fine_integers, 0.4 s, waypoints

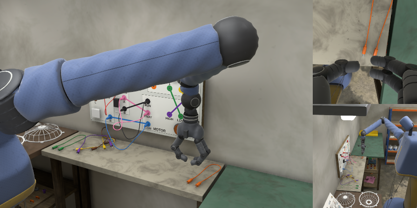R 669 -468 922, 1 0 -100, 1 -100 0, 20, tips 0 -22 159, 15 21 160, -15 21 160. Base. Camera -398 -933 1526, 83 48 -29, 50 -87 -1
66905,-46779,92210,31393,99,79,2032,0,-2213,15850,1517,2057,15998,-1517,2082,16032,0,0,0

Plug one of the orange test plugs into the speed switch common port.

69561,-46455,82546,30086,-608,-269,2077,0,-2239,15882,1517,2046,16006,-1517,2070,16039,2,5,1
